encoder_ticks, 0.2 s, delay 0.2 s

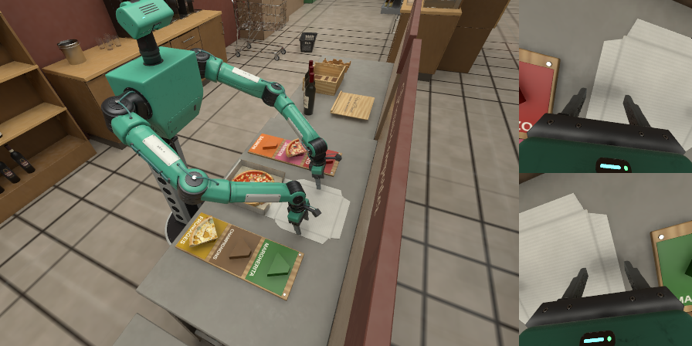R joints 69 17 -89 51 -110 63 45, 781 -143 50, 21 3 -98, -9 -99 -5, 70. L joints 69 15 -88 50 -110 64 43, 782 133 49, 20 -3 -98, 8 -100 5, 71. Torso joints 791. Base. Camera 916 -741 984, -34 62 -71, 90 43 -5
2835,2236,1039,2633,801,2765,2554,70,2833,2220,1046,2617,799,2772,2541,71,791,0,0,2048

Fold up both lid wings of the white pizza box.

2809,2208,1037,2572,796,2728,2532,70,2808,2193,1043,2557,794,2736,2515,71,791,0,0,2048
